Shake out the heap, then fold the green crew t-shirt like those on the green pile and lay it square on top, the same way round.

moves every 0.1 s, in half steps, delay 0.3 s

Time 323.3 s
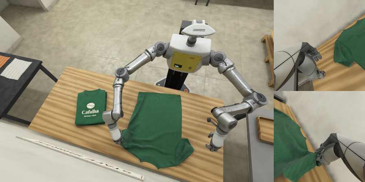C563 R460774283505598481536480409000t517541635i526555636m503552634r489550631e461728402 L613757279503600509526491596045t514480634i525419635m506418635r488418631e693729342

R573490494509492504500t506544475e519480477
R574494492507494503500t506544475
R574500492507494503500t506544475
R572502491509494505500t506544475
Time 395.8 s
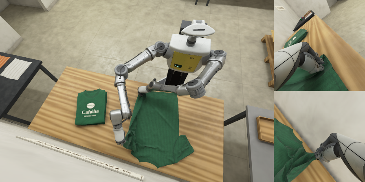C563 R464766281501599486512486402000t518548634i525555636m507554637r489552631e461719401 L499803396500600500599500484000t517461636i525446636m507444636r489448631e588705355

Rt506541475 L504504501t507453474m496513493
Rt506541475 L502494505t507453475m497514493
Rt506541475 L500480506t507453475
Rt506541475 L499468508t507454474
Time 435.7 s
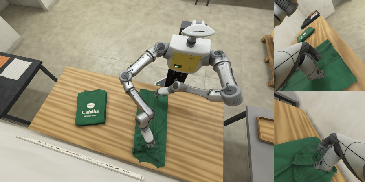C563 R515781288502600494536494407043t514521634i525580635m507580635r489581632e466726394 L544783377496600499600504496043t514479634i524419635m506419635r489419631e639693336

R529484565502508501500 L562476423499474504500e590484507
R529490565504508501500 L561482425499472504500
R531498565504510500500 L557494434500468500500
R532510568503510499500 L554508444501464498500
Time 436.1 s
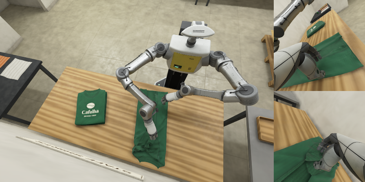C563 R520778302501600495531495405043t514521634i525580635m507580635r489581632e461724401 L557778361494600499599506515043t514479634i524419635m506419635r489419631e659691337

R532512568501510498500 L550512448501462498500
R534512569500508500500 L552514449501462498500
R534512569502508501500 L552512447499460497500e538506508
R534514569502510501500 L552512449499460497500
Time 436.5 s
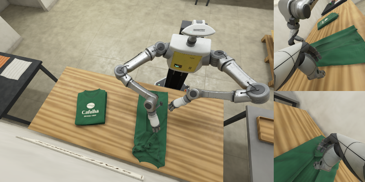C563 R526779315501600496524496403043t514521634i525580635m507580635r489581632e457726406 L568779348494600498592506539043t514479634i524419635m506419635r489419631e673693338

R533514570502510501500 L549512450499462497500
R534514569500510500500 L550514448501462496500
R534514569501508498500 L550514448501462496500
R531514565503508499500 L548512452501464498500
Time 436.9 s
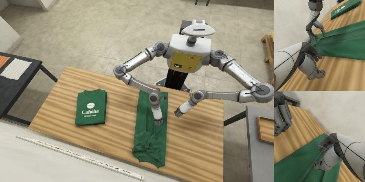C563 R533781329500600496517496402043t514521634i525580635m507580635r489581632e456730409 L579781337496600497578505563043t514479634i524419635m506419635r489419631e681695340

R518510541502506501500 L530508471498476499500e511500504
R509504516 L512504490e502496501
hold
L499500502
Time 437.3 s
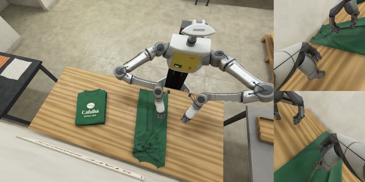C563 R539783341500600496511496401043t514521634i525580635m507580635r489581632e456734409 L588783328497600498561504579043t514479634i524419635m506419635r489419631e686697342

hold
hold
hold
hold
hold
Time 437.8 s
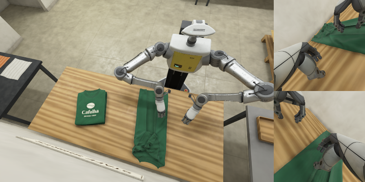C563 R539783341500600496511496401043t514521634i525580635m507580635r489581632e456734409 L588783328498600497561504579043t514479634i524419635m506419635r489419631e685696342

B499498500
B494493502
B488484504
L498498506 B482475507
B476467509
B470460511
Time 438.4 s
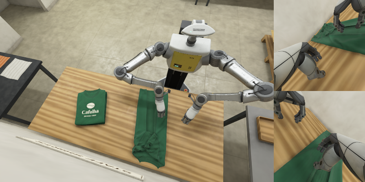C563 R538784343500600497511497401043t514521634i525580635m507580635r489581632e454734411 L587784330498600497560504580043t514479634i524419635m506419635r489419631e684696345

B466454512
B463449513
B461445514
L499500502 B459442515
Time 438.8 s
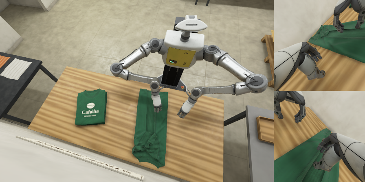C563 R529783357500600496514496401043t514521634i525580635m507580635r489581632e444734422 L578783345498600497558504581043t514479634i524419635m506419635r489419631e675696363

B457441516
B458442516
B459444515
B462447514
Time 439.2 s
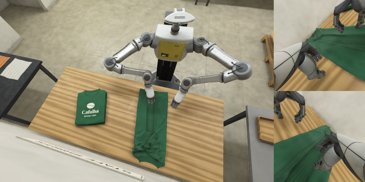C563 R516783377500600496519496402043t514521634i525580635m507580635r489581632e428734438 L565783367498600497554504584043t514479634i524419635m506419635r489419631e661696389

B465452512
B469458511
B473464510
R502500501 B479471508
